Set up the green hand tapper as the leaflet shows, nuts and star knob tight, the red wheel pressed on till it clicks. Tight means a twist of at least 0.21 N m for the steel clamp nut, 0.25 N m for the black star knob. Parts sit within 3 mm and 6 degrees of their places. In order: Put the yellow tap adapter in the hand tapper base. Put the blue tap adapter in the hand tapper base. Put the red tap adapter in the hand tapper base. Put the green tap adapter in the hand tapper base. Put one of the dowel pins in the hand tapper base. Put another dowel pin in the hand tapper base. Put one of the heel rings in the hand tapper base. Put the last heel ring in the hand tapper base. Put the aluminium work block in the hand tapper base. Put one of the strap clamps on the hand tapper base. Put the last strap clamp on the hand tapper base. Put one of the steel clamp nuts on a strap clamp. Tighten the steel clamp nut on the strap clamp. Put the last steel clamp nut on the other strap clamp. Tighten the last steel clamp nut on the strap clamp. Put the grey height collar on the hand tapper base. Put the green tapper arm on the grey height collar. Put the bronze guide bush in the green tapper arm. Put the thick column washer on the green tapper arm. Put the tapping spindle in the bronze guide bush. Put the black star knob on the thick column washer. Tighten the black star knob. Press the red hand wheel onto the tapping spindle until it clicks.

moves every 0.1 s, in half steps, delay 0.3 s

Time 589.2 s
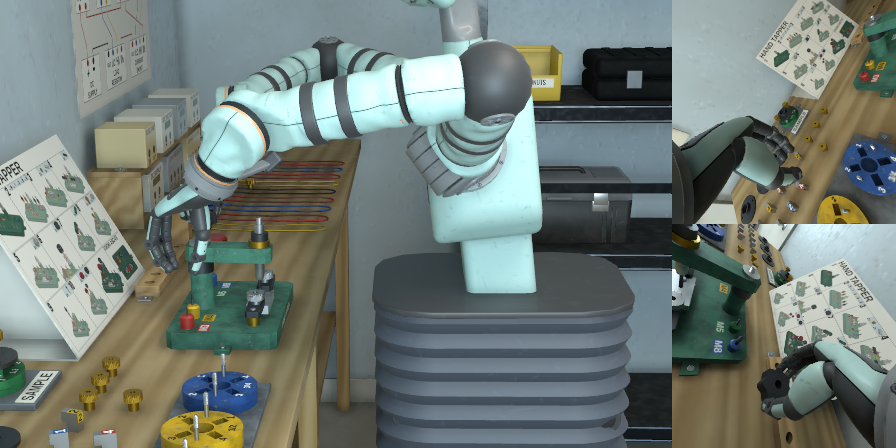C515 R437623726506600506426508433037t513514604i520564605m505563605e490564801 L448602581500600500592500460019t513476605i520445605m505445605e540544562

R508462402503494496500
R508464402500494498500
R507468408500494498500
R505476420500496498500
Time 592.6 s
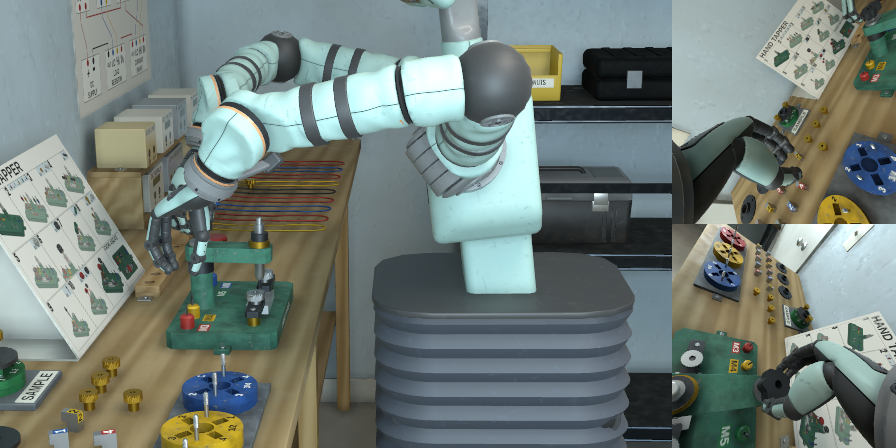C515 R440615681509599507432511428037t512514604i520564605m505563605e471559767 L448602580500600500592500460019t513476605i520445605m505445605e541544562

hold
hold
hold
Rt500514497m501494499
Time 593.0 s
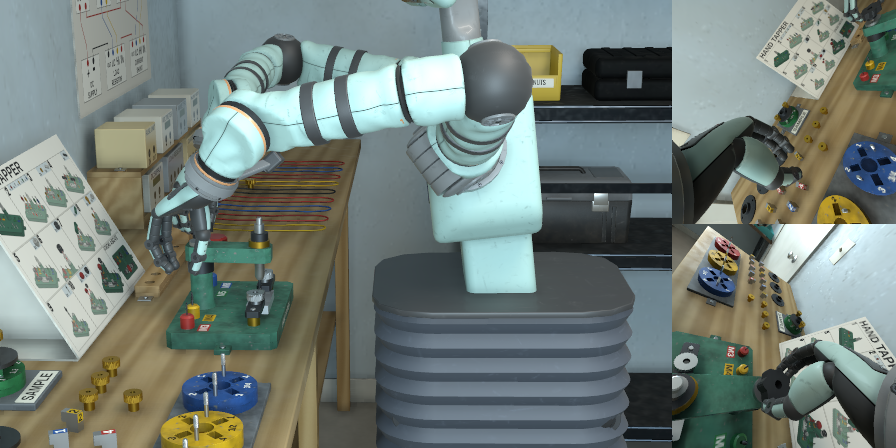C515 R440615682504600502432504427037t512514604i520564605m505563605e472561770 L448602581500600500592500460019t513476605i520445605m505445605e541544562

R504498503
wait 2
R504498503502544500500
R504500503504588501500
R504500501506600501500
R504498501506602501500
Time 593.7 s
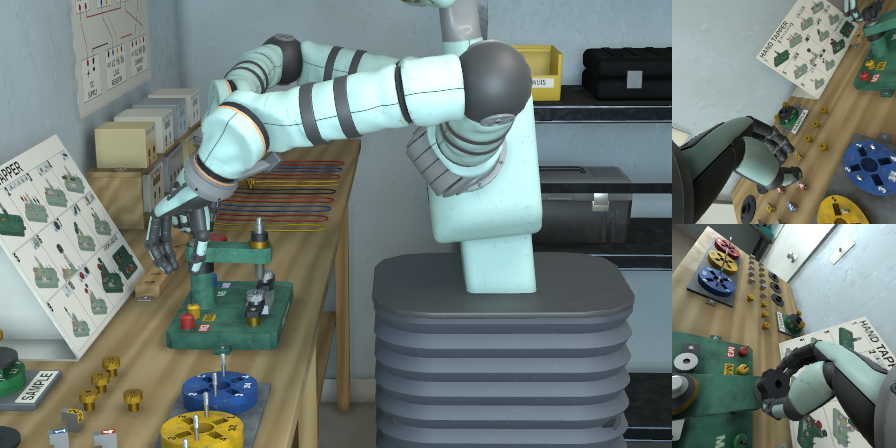C515 R440615682504600502422504437037t511515604i520564605m506564605e472558768 L448602581500600500592500460019t513476605i520445605m505445605e541544562

R502498502506602503500
R502498502506602503500t503513498
R504498503506604503500
R504498503506596503500
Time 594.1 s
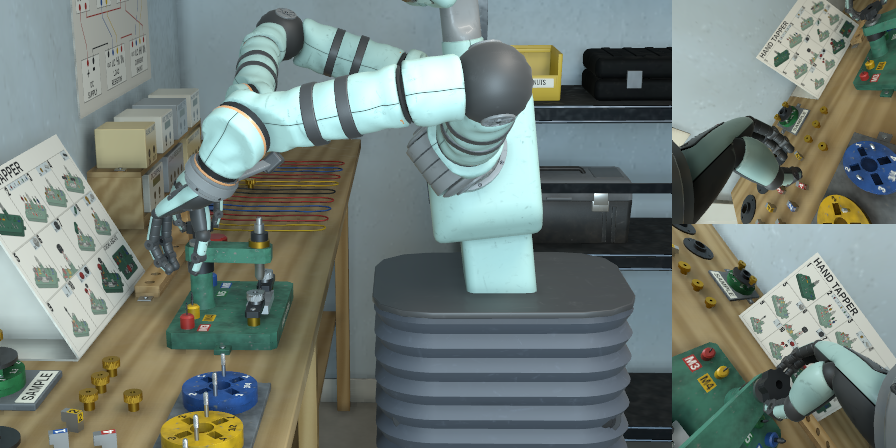C515 R441615682504600502401504510037t510514604i520564605m506564605e472545749 L448602580500600500592500460019t513476605i520445605m505445605e540544562

R502496502504558503500
R502496502502520500500
R502498502500504500500t504513498
hold
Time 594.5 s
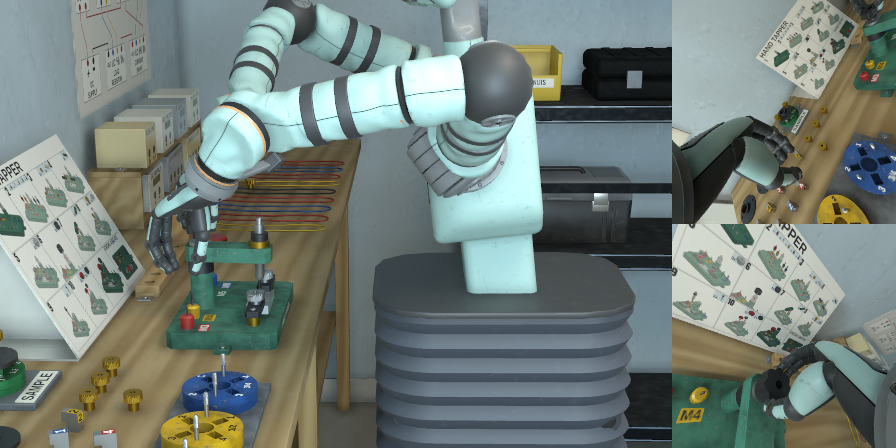C515 R441615682504600502426501567037t511514604i520564605m506564605e478538730 L448602580500600500592500460019t513476605i520445605m505445605e540544562

Rt503510499i500496500m499495499
R502498502499494504500t500504500i500499500m500498500
R504498503497482507500t499500500i500501500m500501500
R502498502497448506500t499499500i500501500m501502500
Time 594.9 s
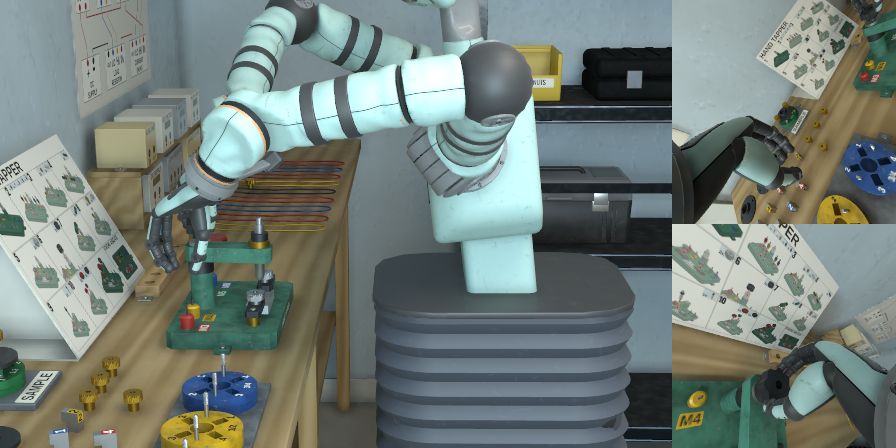C515 R441615682504600502427501569037t512514604i520564605m506563605e478538729 L449602581500600500592500460019t513476605i520445605m505445605e540544562

R502498502498414502500t499498500i500502500m500502500
R504498503498400500500t499498500i500502500m500502500
R503498505498398500500t500496500i500504500m500504500
R501498504498398500500m500504500
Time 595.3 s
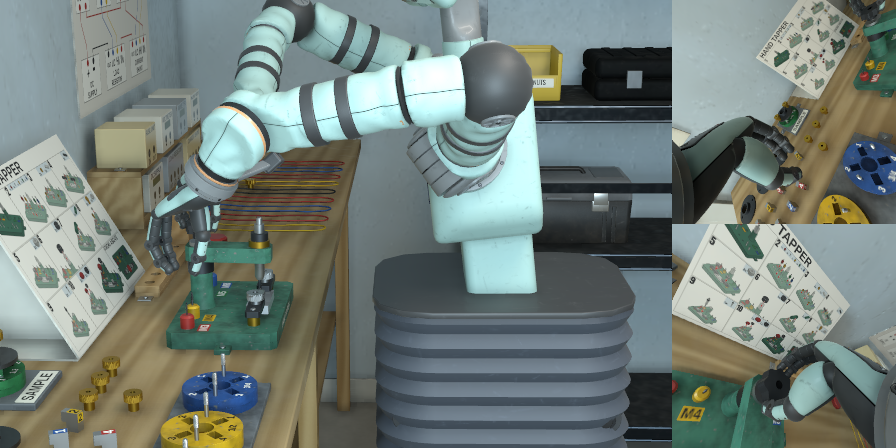C515 R441615682500600501407500536041t511512604i520566605m506566605e475540740 L448602580500600500592500460019t513476605i520445605m505445605e540544562

R502498502500396500500t502498500
R502498500500396500500
R502498502498396498500i500501500
R502496502498396498500
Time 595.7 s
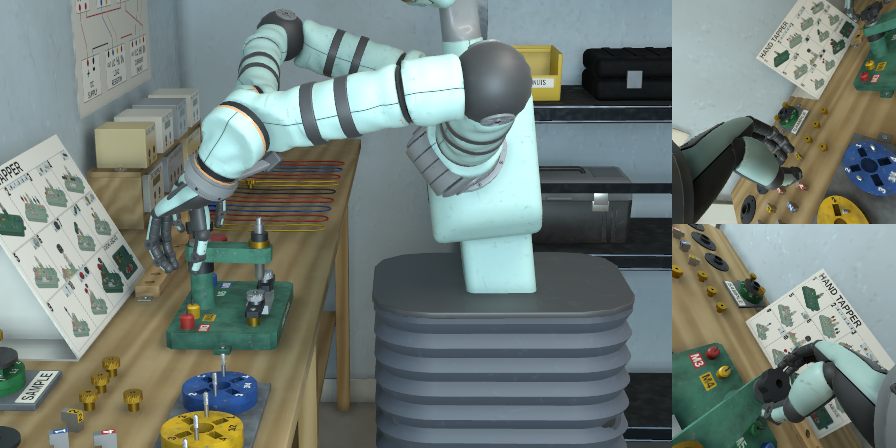C515 R441615682500600501409501459048t511509604i520569605m506569605e472552763 L448602581500600500592500460019t513476605i520445605m505445605e541544562

R500496502496398499500
R500498502496398499500
R502498502498396498500
R502498500498396498500
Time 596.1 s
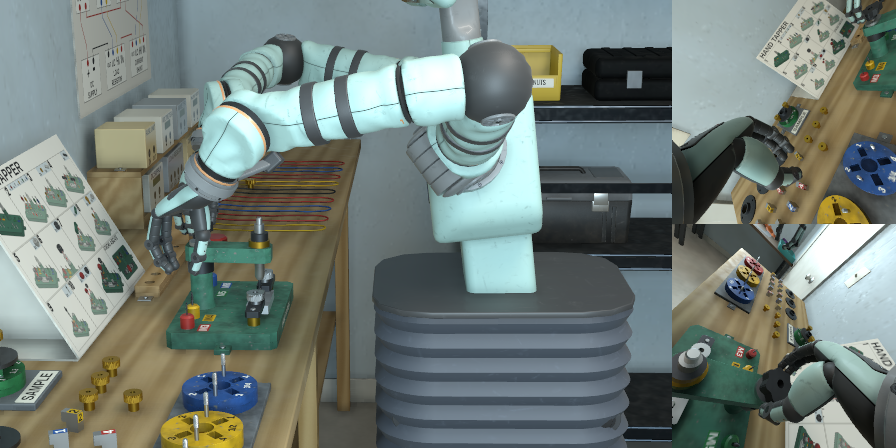C515 R441615682500600502466502406048t512509604i520570605m506570605e472564773 L448602581500600500592500460019t513476605i520445605m505445605e541544562

R502496498498396498500
R504496499500396498500
R504496499500404498500e488514400
R504496501500442498500
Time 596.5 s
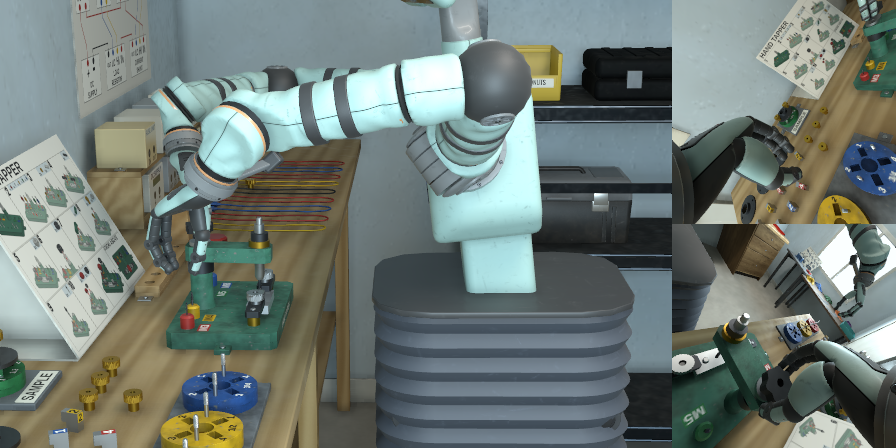C515 R440615682499600501534501406048t513509604i520570605m506570605e469574766 L448602581500600500592500460019t513476605i520445605m505445605e541544562

R504498503500480500500
hold
hold
Rt500503500i500497500m500497500
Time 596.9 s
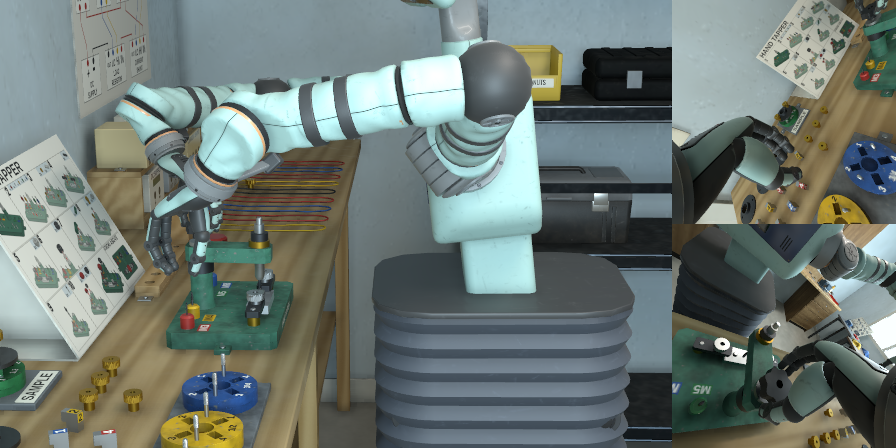C515 R440615682500600500579500439048t513509604i520570605m506570605e467577749 L448602580500600500592500460019t513476605i520445605m505445605e541544562

Rt500505500i500495500m500495500
Rt500505500i500495500m500495500
Rt500505500i500495500m500495500
Rt500504500i500495500m499500500
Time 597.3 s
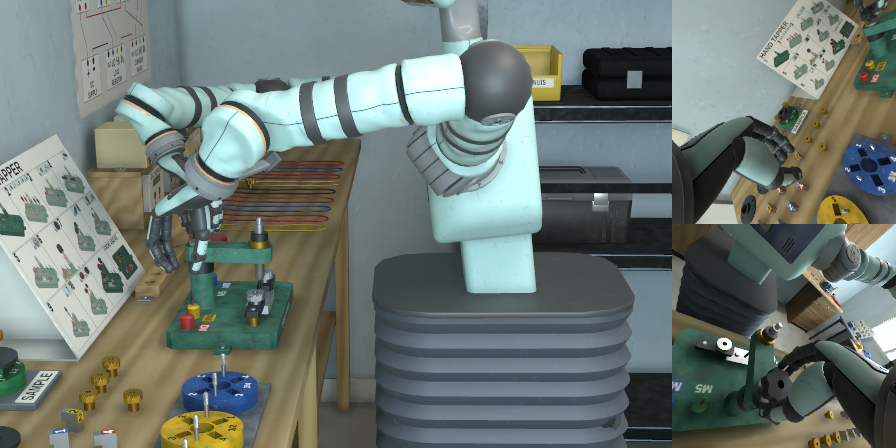C515 R440615682500600500579500439044t513511604i520568605m506568605e467577749 L448602581500600500592500460019t513476605i520445605m505445605e541544562

Rt500501500i500499500m500499500
Rt501506499i499498500m500497499
Rt501511498i499495499m500494498
R504498503500508500500t501512498i499494499m500493498
R504498501502546500500i500492499m500492498
R504496503502584500500
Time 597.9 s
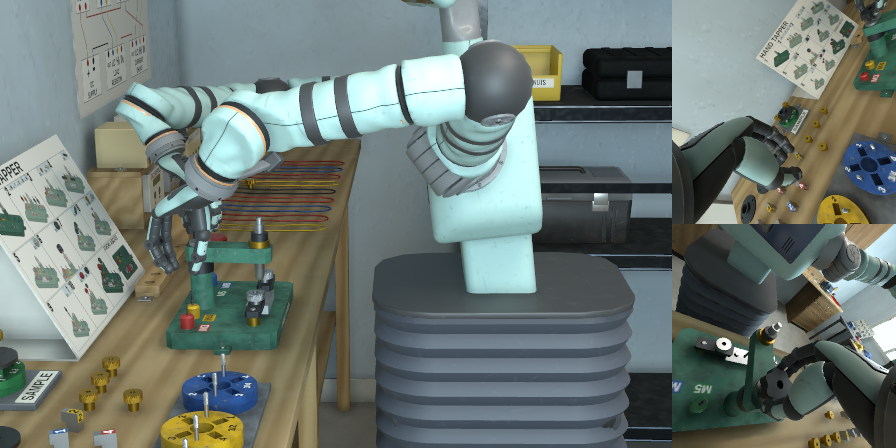C515 R441615682500600500579500439039t513514604i520566605m505566605e467577749 L448602580500600500592500460019t513476605i520445605m505445605e541544562

R503496505498600502500t501512498
R501498504498604502500i499494499
R502496502498606500500
R502496502498606500500
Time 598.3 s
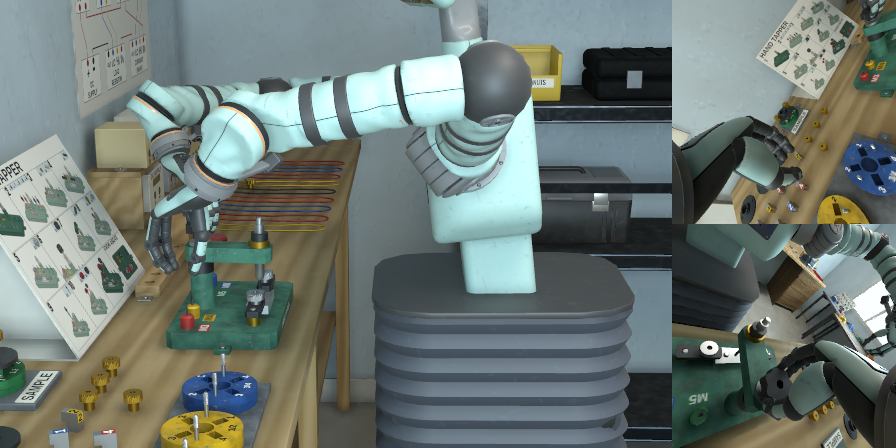C515 R441615682500600502546502411037t512515604i521564605m506565605e469578763 L448602580500600500592500460019t513476605i520445605m505445605e541544562

R502498502500604502500
R504498503500604502500
R504496503500606502500
R502496502500606502500
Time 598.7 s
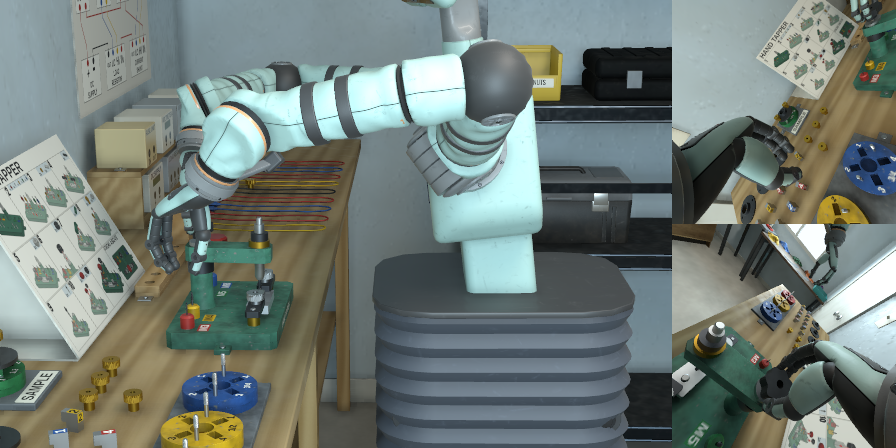C515 R441615682501600501477501403037t512515604i520564605m506565605e471571772 L449602581500600500592500460019t513476605i520445605m505445605e541544562

R502496502500606502500
R502496502500606502500
R502496502502604500500
R501496504504604501500
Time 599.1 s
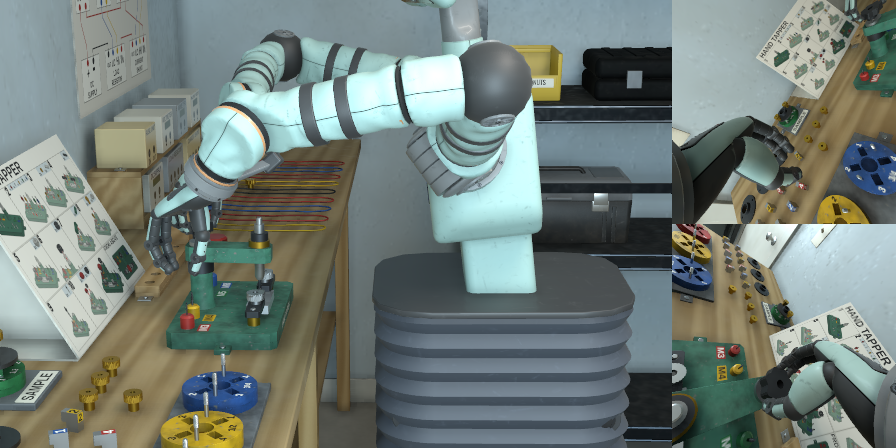C515 R441616682501600500409501459037t512515604i520564605m506565605e471554762 L448602580500600500592500460019t513476605i520445605m505445605e540544562

R501496504504606503500
R502496502502600502500
R502496502502560502500
R501496504502518500500t502512498m500495499
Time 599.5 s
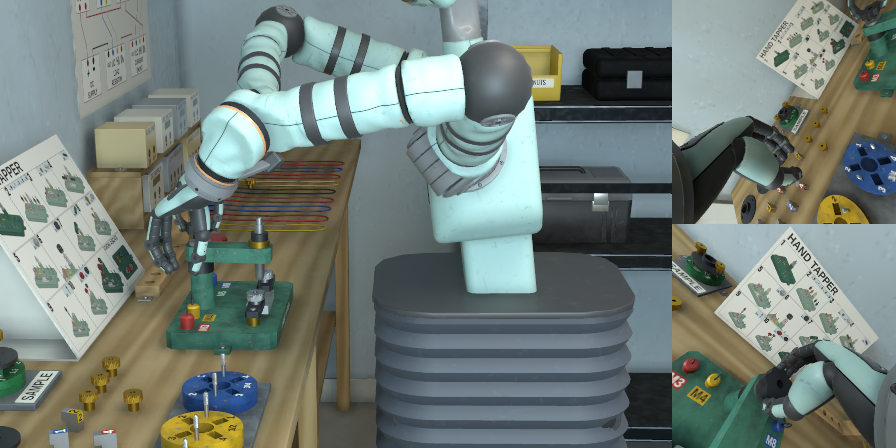C515 R441616682501600500407501537037t513514604i520564605m506564605e474542739 L448602580500600500592500460019t513476605i520445605m505445605e540544562

hold
R503496505500500500500
hold
R502496502t501510499i499496500m500496500
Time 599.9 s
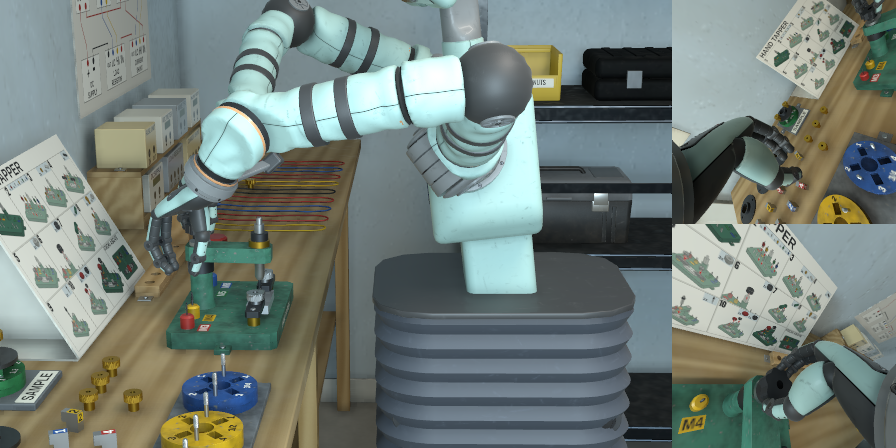C515 R441616682500600500427500569037t512514604i520564605m506564605e476540731 L448602580500600500592500460019t513476605i520445605m505445605e540544562

R502496502500494500500t500503500i500499500m500499500
R504496503500482500500t500499500i500501500m500501500
R504496503500448500500t500499500i500501500
R502498502500412500500t499498500i500502500m500502500
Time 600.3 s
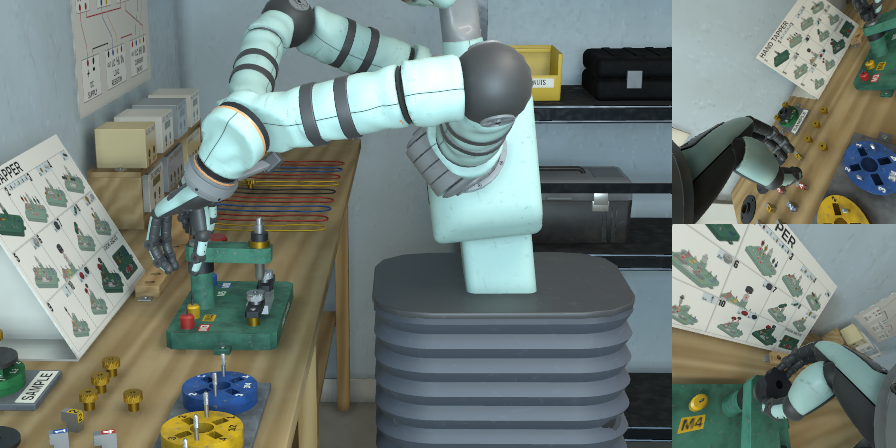C515 R441616682500600500427500568038t513514604i520564605m506564605e476540731 L448602580500600500592500460019t513476605i520445605m505445605e541544562

R502498502500398500500t499497500i500502500m500502500
R504498503498398500500t499496500i500504500m500504500
R504498503498398500500
R502498502498396500500t500498500m500503500
